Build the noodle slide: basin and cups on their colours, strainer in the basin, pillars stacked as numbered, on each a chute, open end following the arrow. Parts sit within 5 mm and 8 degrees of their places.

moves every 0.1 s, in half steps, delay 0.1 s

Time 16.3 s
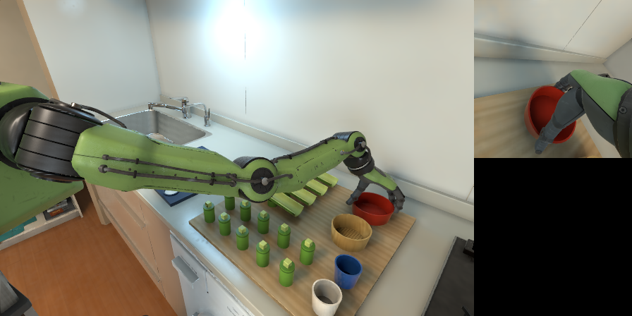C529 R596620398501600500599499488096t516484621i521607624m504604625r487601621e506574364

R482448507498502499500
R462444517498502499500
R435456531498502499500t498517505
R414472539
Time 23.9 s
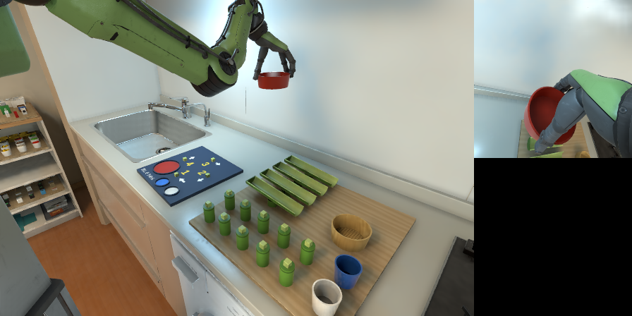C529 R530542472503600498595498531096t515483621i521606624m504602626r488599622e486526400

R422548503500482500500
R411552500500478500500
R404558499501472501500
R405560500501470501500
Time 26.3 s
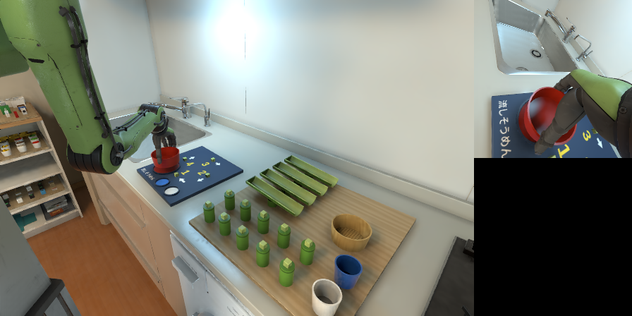C529 R425614472497600501502499600096t514482621i521605624m504602625r487599622e422561374

hold
R500498500500500500500
hold
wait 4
R501502501501502501500
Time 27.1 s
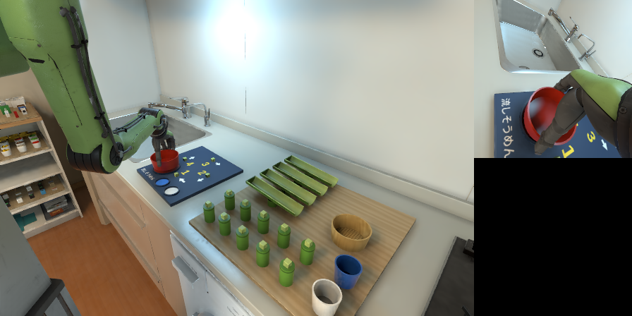C529 R424616472497600501500499600096t514482621i521605624m504602625r487599622e422561374

R500506503503504503500
R500508503
R499510501
R499512501
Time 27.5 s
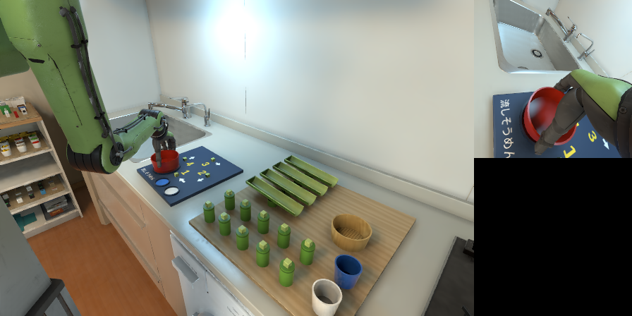C529 R424617472496600503502498600096t514482621i521605624m504602625r487599622e422561374

R500514500
R500512500
R501508499
hold
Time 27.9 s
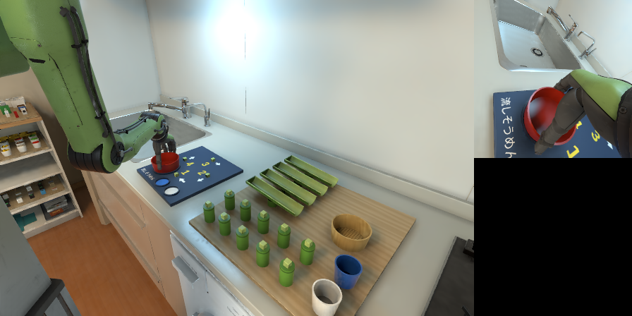C529 R424620472496600502502498600096t514482621i521605624m504602625r487599622e422561375

R500502500500500500500
hold
R500500500
Rt501513504i499496501m500497500
Rt500504501i500499500m500499500r500499500
R499498499t500499500i500501500m500501500r500501500
Rt500498499i500502499m500502500r500503500
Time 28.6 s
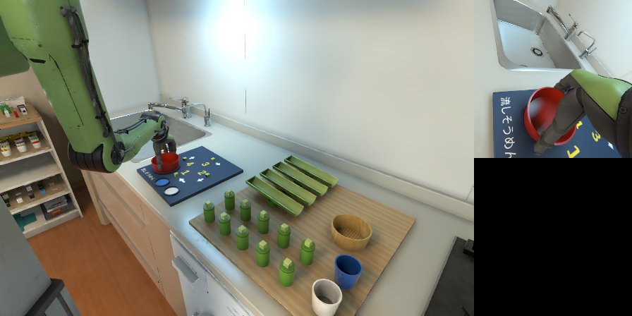C529 R424620472496600502503498600096t515482621i521605624m504602625r487599622e422561375

R500494500t500496498i500504498m500504500r500504500
R500484500t499494496i500505497m500505499r500505500
R500472500t500494496i500509495m500512495r500515495
R500464500t500499498i500512493
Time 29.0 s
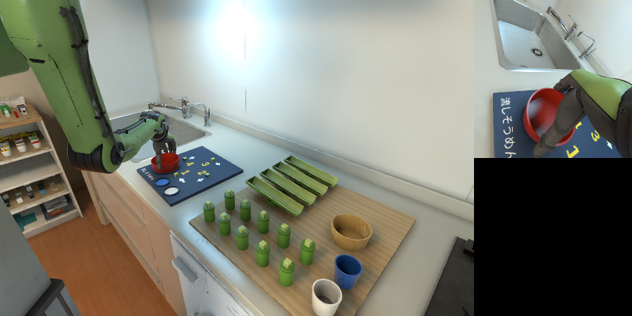C529 R424619472496600503502497600096t515477619i521606624m504606625r487603622e422561375

R500460500t501502501i500509495m500507496r500510495
R500474500t501503501i500506496
R499490501500500500500t500502500i500504497
Rt500501499i500504497
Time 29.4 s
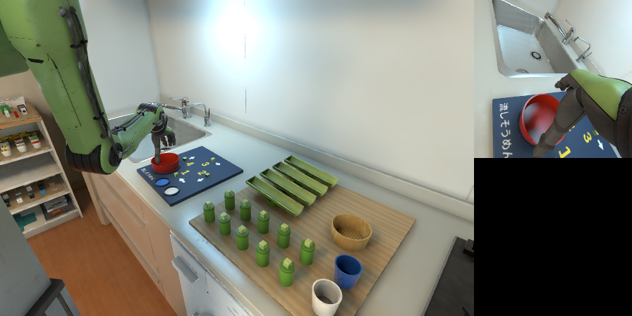C529 R424612472496600503502497600096t515477618i521613621m504615620r487616616e421561374

Ri501505497
R503498497t500503502i501494502m500495502r500496503
R520486483503508500500t500511506i500481504m500488505r500488506
R539474465504516501500m500488505
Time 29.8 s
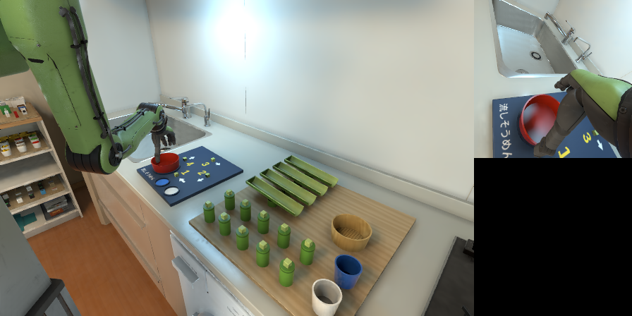C529 R425611472496600503503497600096t515479618i521608623m504613621r487614617e421561374

R559466445506524503500t500510505i500490501m500490503r500488503
R570464431506528503500t500511503i500496500m500490501r500489501
R578468422504528501500t500510501i500497500m500488500r500488500
R579472421503528500500t500512501m500495500r500496500
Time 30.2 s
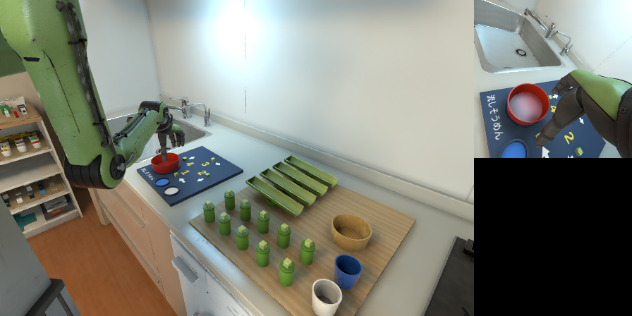C529 R437604460495600508520493598089t515493624i521593626m504599625r487598622e427562362

R581478422500526500500i500498500m500495500r500496500
R582480421500526500500t500498500m501500500r500497500
R582484421500526500500t501500500i500495500m500497500
R582486421500526500500t500499499i501500500
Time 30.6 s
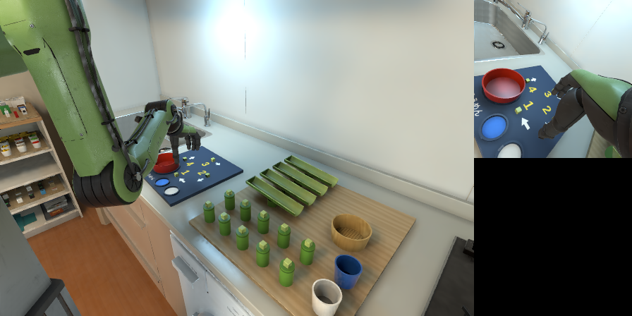C529 R453600444496599510538492592078t515499626i521591626m504593625r487592622e442561345

R584488422497528500500t500499499i500501500
R585490424494528500500t500498499
R585494424493530502500t500501499
R585494424493532502500
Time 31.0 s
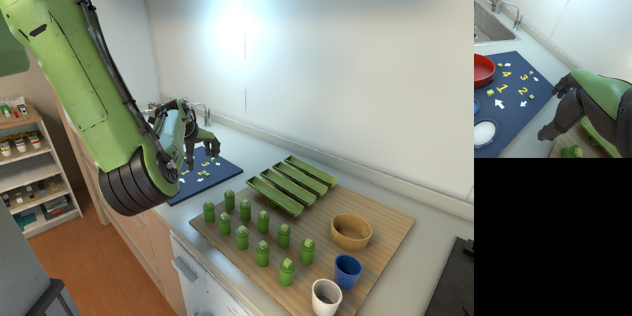C529 R470597428497600508555495583077t515499625i521591626m504591625r487591622e463551330

R585496424492536500500t500503500
R582496427492538500500t500503500i500498500m500498500
R577498429493540499500t500501500i501500500m500499500
R574498432493540496500
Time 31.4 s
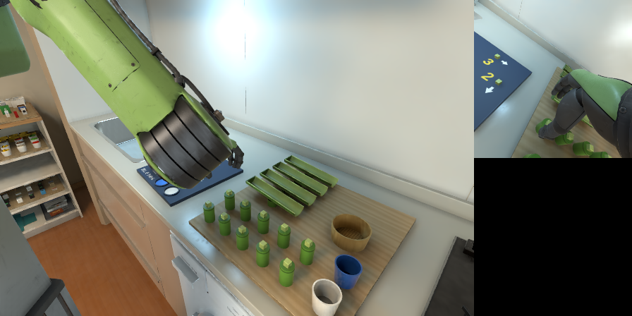C529 R487597412498600504574499567072t515503625i521590626m504590625r487591622e483533323

R570500434494540494500i500501500m500501500
R570500434496540493500
R570500434497538492500
R570500434497538489500
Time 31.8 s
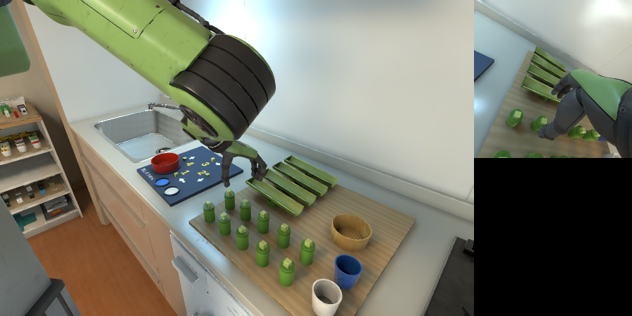C529 R502597398502600500590498544073t515503624i521591626m504591625r487591622e496517322

R570500431498538487500
R570500428500538486500
R572498425500536483500
R575500422501534482500
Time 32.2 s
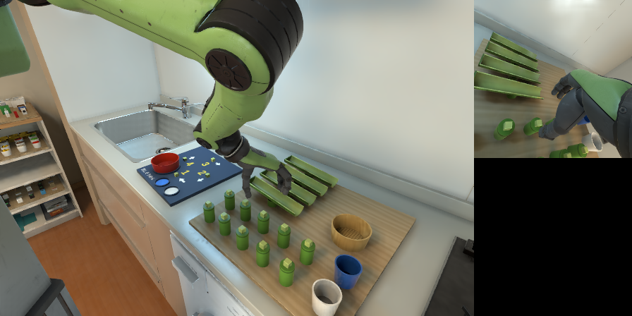C529 R517597383511599498598489519073t515503624i521591626m504591625r487591622e503505325

R577500421500532480500
R577500421500528480500
R577500421497524480500
R579500421497522480500
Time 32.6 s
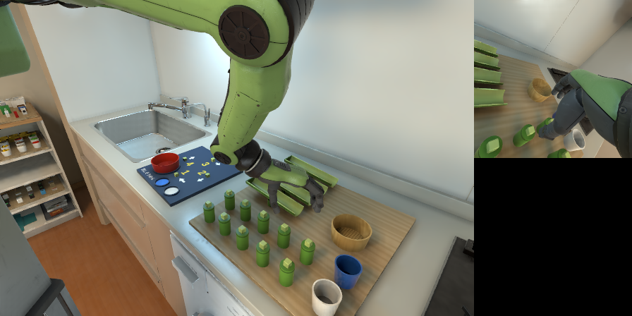C529 R534597367524597495597476497073t515503624i521591626m504591625r487591622e506498327

R581502425495520482500
R582506427496518485500
R575522431501520493500
R561542437507520501500
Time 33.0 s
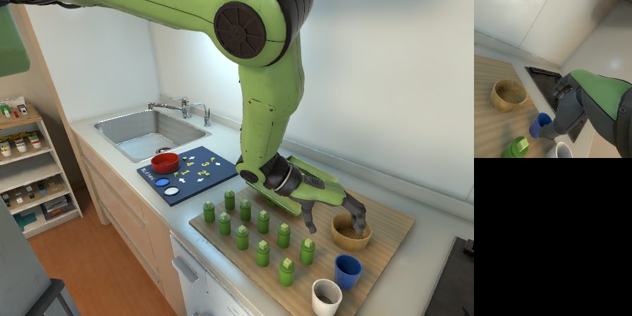C529 R551598351533594488593465485073t515503624i521591626m504591625r487591622e506497325

R535556458511516508500
R514558480514512511500
R501538496511506508500
hold
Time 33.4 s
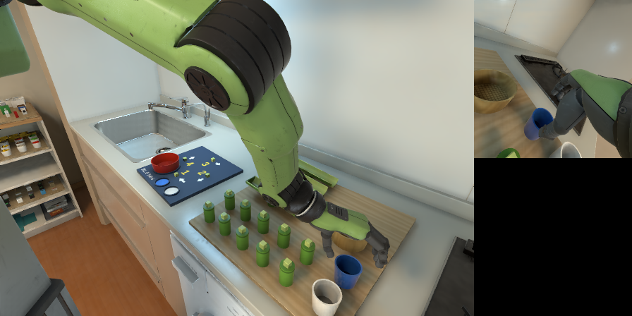C529 R557609343527596493592472472073t515503624i521591626m504591625r487591622e499508319

R499500501
hold
R500504500500502500500t500504500i500497500m500496500r500496500
R499524501499506501500t500505500i500496500m500495500r500495500
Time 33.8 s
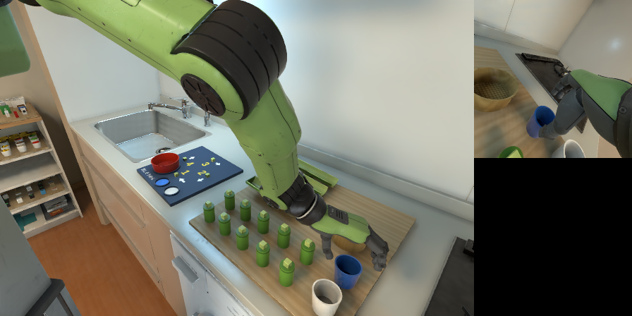C529 R557610344526596494592473472073t515503624i521590626m504591625r487591622e498510319

R497544503499510504500i500496500m500495500
R497544503499510504500t500505500i500496500m500495500r500495500
R497532503500508503500t500504500i500496500m500495500r500495500
R499518501t500504500i500496500m500495500r500495500
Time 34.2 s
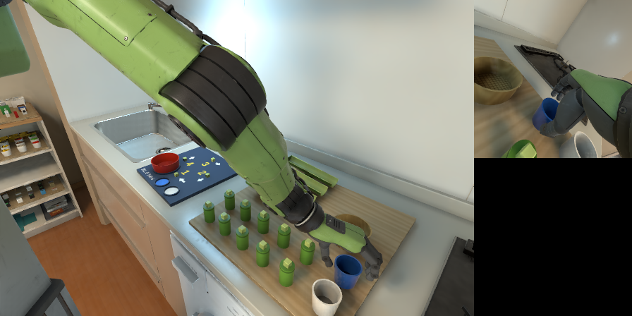C529 R557618344523597491591475466061t515509624i521585626m504584625r487585622e493519320

R500508500500502500500t500504500i500495500m500495500r500495500
Rt500504500i500495500m500495500r500495500
Rt500504500i500495500m500495500r500495500
Rt500504500i500495500m500495500r500495500
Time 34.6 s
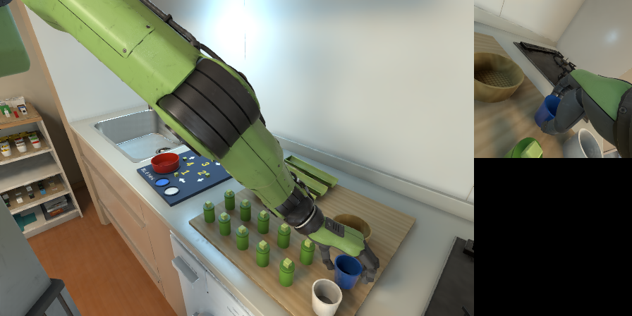C529 R557620344523597491590476465051t515513624i521580626m504579625r487579622e492522321

Rt499499500i500495500m500501500r500495500
Ri500498500m500501500r500495500
Rt500507499i500497499m500498499
Rt501515498i500494499m500495499
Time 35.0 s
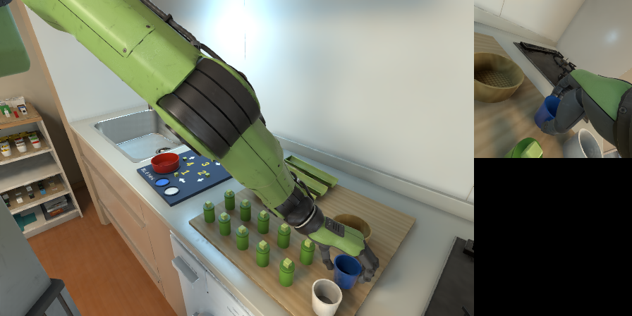C529 R557620344523597491590476465051t515512624i521576626m504578626r487573622e492522321

Rt502520497i500491498m500493498
Rt502518498m500494499
R499496501t501518498i500490499m500493499r500499500
R499490501500498500500
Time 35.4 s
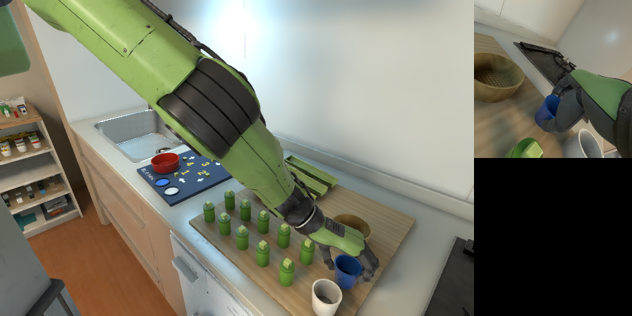C529 R557620344523597491590476465046t516516624i521576625m504577625r487572622e492522321

R499476499501494499500t501517497
R499458499501488499500r500499500
R496432501499482496500
R490416510494480492500
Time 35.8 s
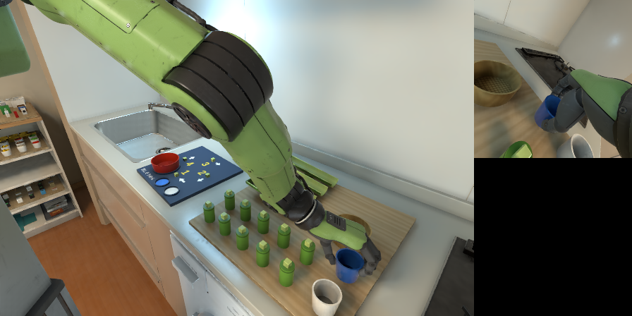C529 R557613344525597493592475470046t516516625i521576626m504577625r487570622e495516319

R476416533491484486500
R461426557491488483500
R439448569493490490500
R423472571496488501500
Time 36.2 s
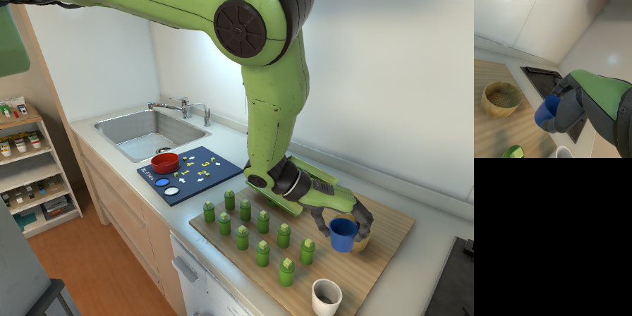C529 R551597352535593491592464482046t516516624i521576626m504577625r487570622e506497325

R416488572502482513500
R418494576503474520500
R423498576500470523500
R430500577499468521500
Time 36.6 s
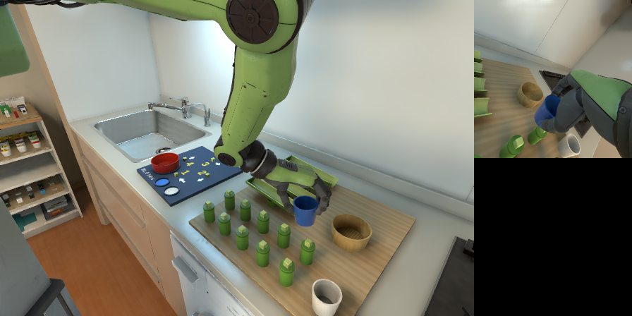C529 R534594367527596496596473496046t516516624i521576626m504577625r487570622e508495330

R435500573499466521500
R437500570499466521500
R436502572499464518500
R435504573499464516500
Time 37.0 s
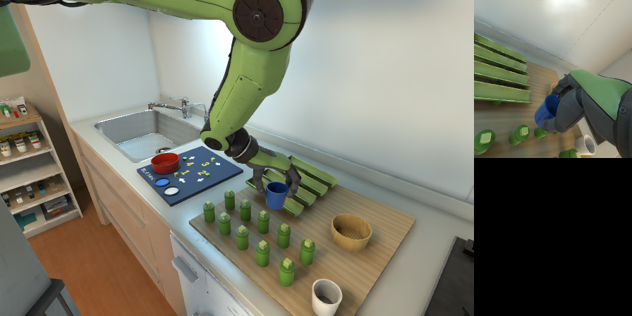C529 R520594383513599499597487520046t516516624i521576626m504577625r487570622e509494333

R433506575499462513500
R432508573499462510500
R437506567499464507500
R449504556499470504500
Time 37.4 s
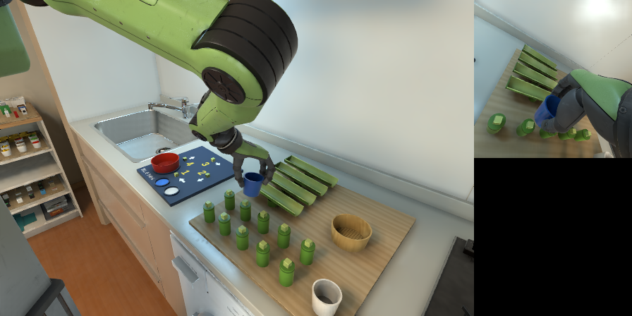C529 R506596397504600500589496545046t516516624i521576626m504577625r487570622e502508325

R469502534
R487502513501494501500
hold
hold
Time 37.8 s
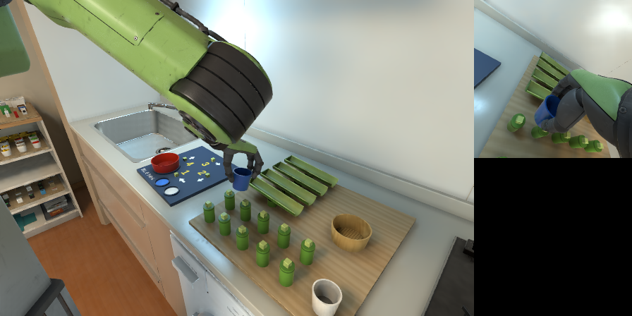C529 R501596403503600500584497554046t516516624i521576626m504577625r487570622e495519323

hold
Ri499489498m501492498
hold
R500500497
hold
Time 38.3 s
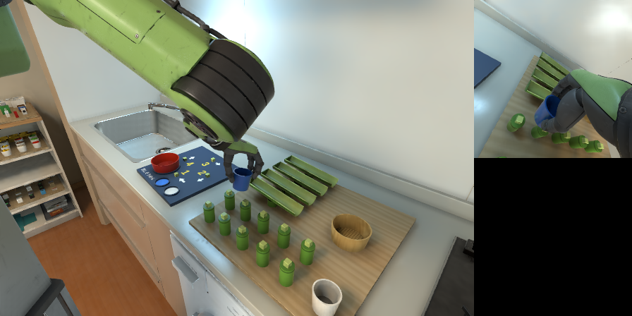C529 R501596403503600500584497554046t516515624i521576625m504577625r487570622e496518323

hold
hold
B499500501
B495500511
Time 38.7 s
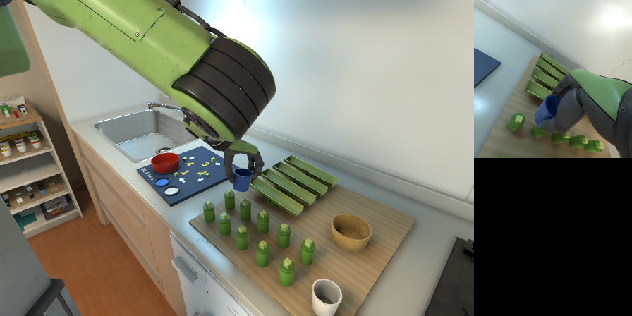C529 R501596403503600500584497554046t516515624i521575625m504577625r487570622e496518323

B487500529
R497498500 B480499547
R497498500 B476499555
B478499550
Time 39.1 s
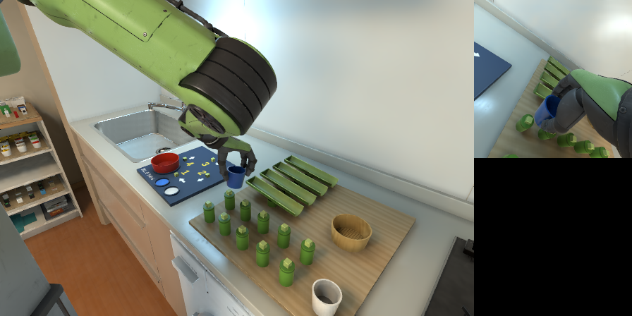C529 R495596408503600501579497562046t516515624i521575625m504577625r487570622e497518327

B484499535
B493500516
R501502502
hold
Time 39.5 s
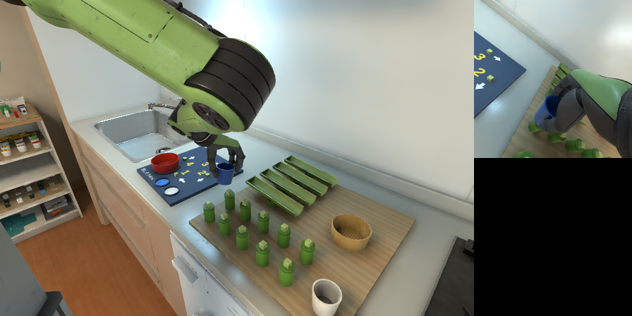C529 R488596411503600501573497568046t516515624i521575625m504577625r487570622e497518332

hold
hold
R496498501500498500500
R478504514500486500500
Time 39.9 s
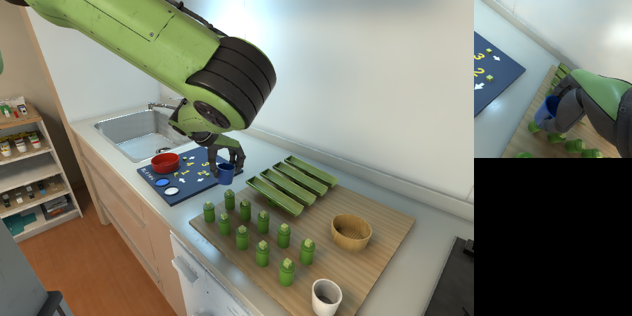C529 R488596411503600501573497568046t516515624i521575625m504577625r487570622e498518332

R458508528498472501500
R446510534500462500500
R440510533503460500500
R435512532504460499500
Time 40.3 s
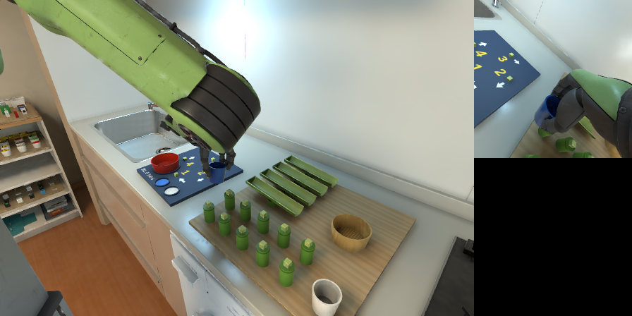C529 R480598417503600501558498581046t516515624i521575625m504577625r487570622e493525330

R433514534506460498500
R425516537509460499500
R413516540510462497500
R404518545512464496500
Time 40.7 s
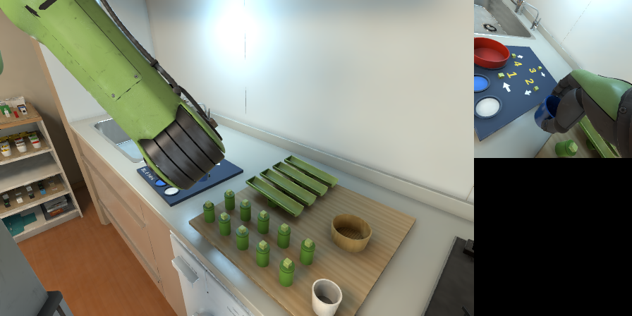C529 R466601424503600507533493594046t516515624i521575625m504577625r487570622e481538328

R398518547512468496500
R396520548510472497500
R398522549512476499500
R399524548512478499500
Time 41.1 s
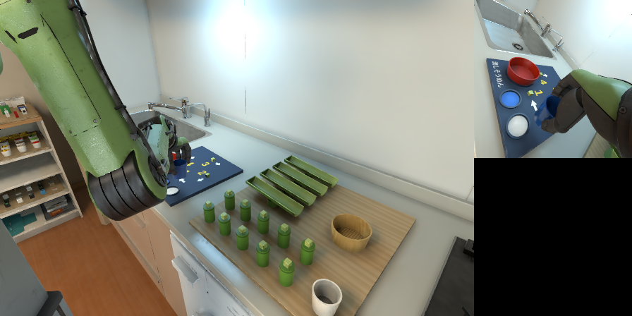C529 R445605435503599515512485598046t516515624i521575625m504577625r487570622e458553330

R405528546510480500500
R427540533507486500500
R456546517504490499500
R479534505503496500500
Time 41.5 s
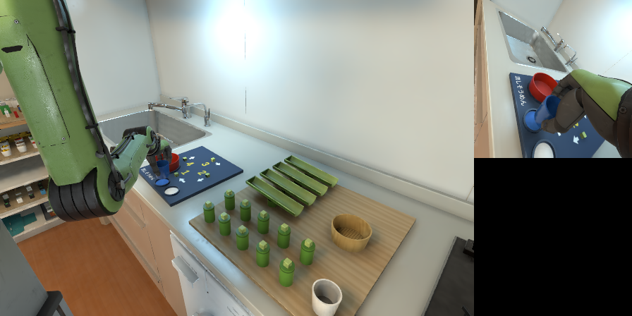C529 R428612443501598522500478598046t516515624i521575625m504577625r487570622e437560337

R494512502
hold
hold
R500502500
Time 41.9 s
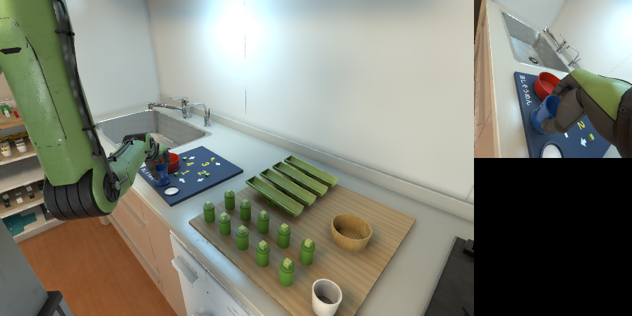C529 R427615444501597523499477597046t516515624i521575625m504577625r487570622e434560338

R501506502
R501508502
R501508502
R500510500
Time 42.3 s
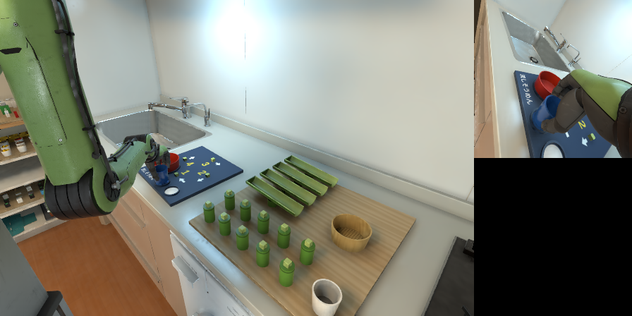C529 R427617444501597522499478597046t516515624i521575625m504577625r487570622e435561338

R500514500
R499512498
R500508500
R500504500
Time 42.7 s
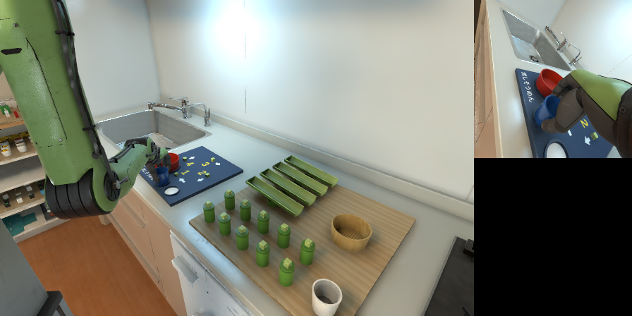C529 R427619444501597523499477597046t516515624i521575625m504577625r487570622e434561339

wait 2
R500500500t500509499i499495499m500497499
R500498500t500499500i500499500m500499500
Rt500498500i500502500m500502500r500502500
R500496500t500498500i500503500m500503500r500503500
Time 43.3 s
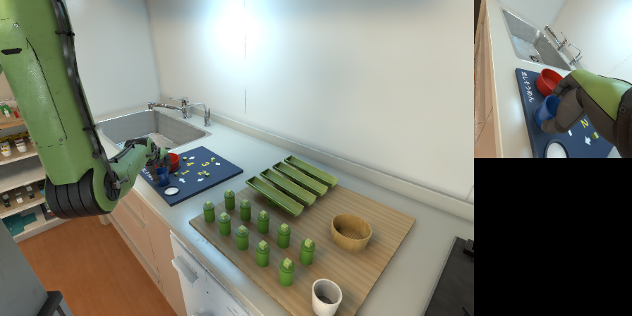C529 R427619444501597522499478597048t516513624i521576625m504577625r487570622e434561339

R500480500t500497500i500504500m500504500r500505500
R504460499t500494500i500508500m500507500r500512500
R525448494498506501500t500490500i500512500m500511500r500518500
R553450491497510502500
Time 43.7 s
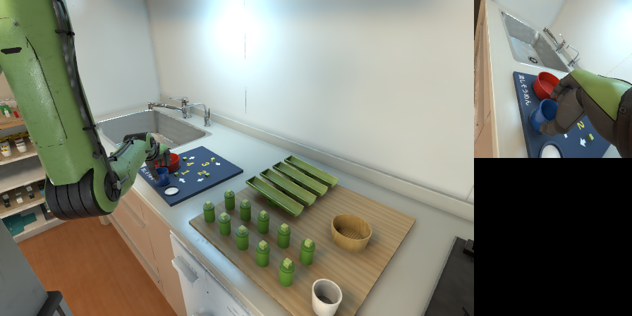C529 R428614444501597522499478597059t516509625i521583626m504583625r487579622e435560338

R584462486496516501500t499495500
R606476483496520501500
R616484483494524502500
R618486482494526502500t500501500
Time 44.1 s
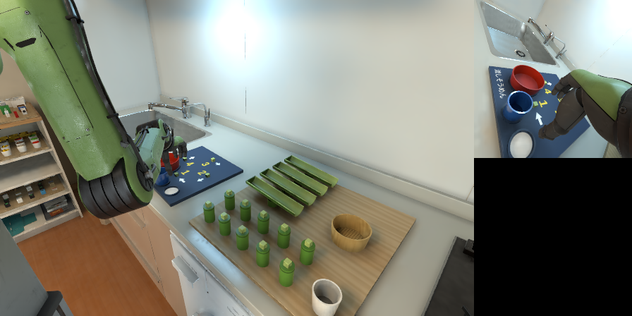C529 R445607441502598519512481597074t515502625i521590625m504590625r487591622e451557335

R614486484496526501500
R612486484497524500500
R599488487497522500500
R579490490497518500500
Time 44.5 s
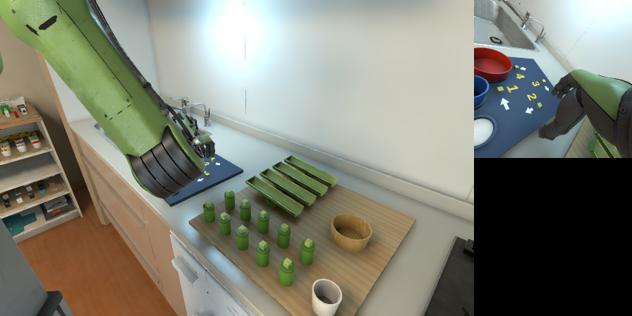C529 R469604437504599516529484594073t515503625i521590625m504590625r487591622e473546335

R544494496498512501500
R516496498
R501498502
hold
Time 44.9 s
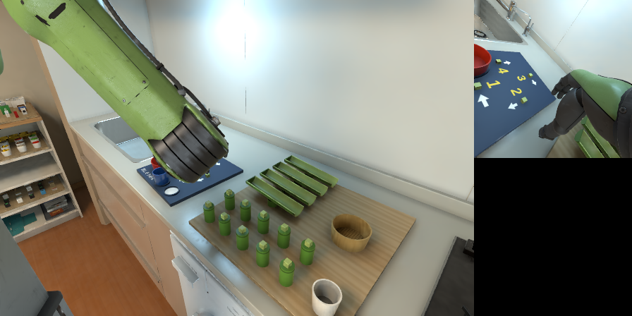C529 R477603435505599515536485592073t515503625i521590625m504590625r487591622e481540336

hold
hold
R500500503
hold
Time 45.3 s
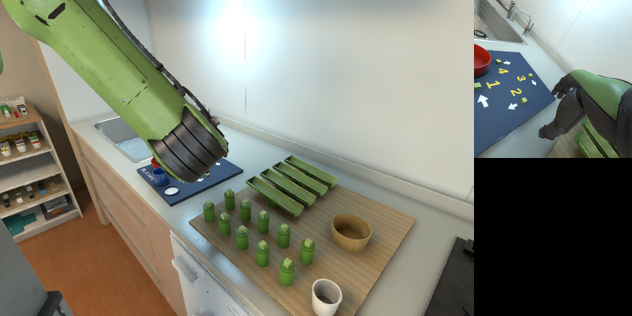C529 R477603436505599515536485592073t515503625i521590625m504590625r487591622e481540336

hold
hold
B500500497
B500500489
B500500476
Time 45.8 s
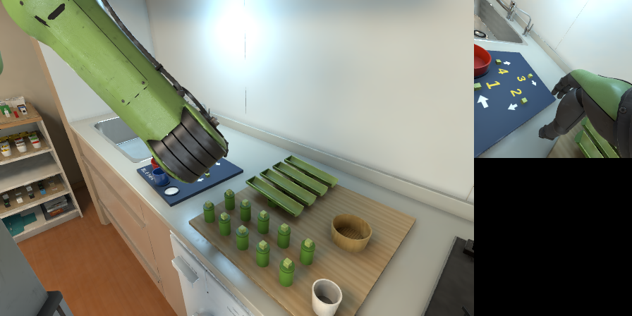C529 R477603436505599515536484592073t515503625i521590625m504590625r487591622e481540336

R502500499500500500500 B500500463
B500500451
B500500441
R500500497 B500500432
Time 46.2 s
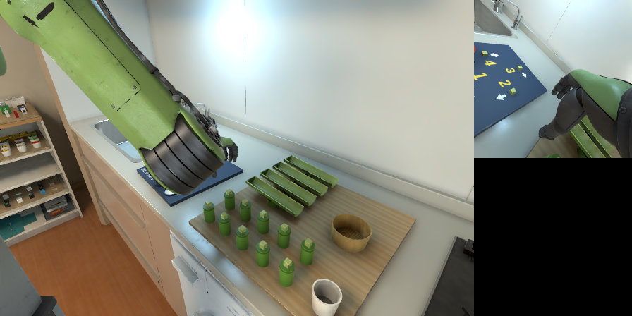C529 R486603427507599514544484588073t515503625i521590625m504590625r487591622e481540327

B500500426
B500500421
R500498500 B500500419
B500500418
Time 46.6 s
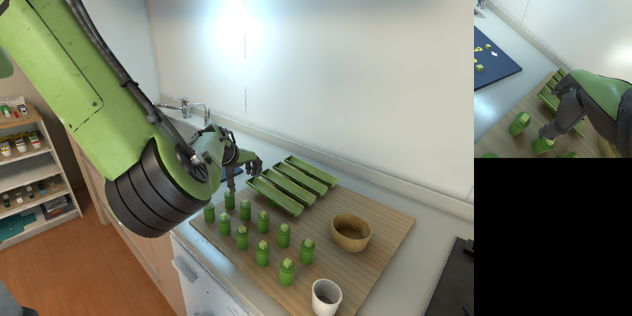C529 R503603404509599512561485577073t515503625i521590625m504590625r487591622e477540307

B500500420
R500500500 B500500425
B500500431
B500500440
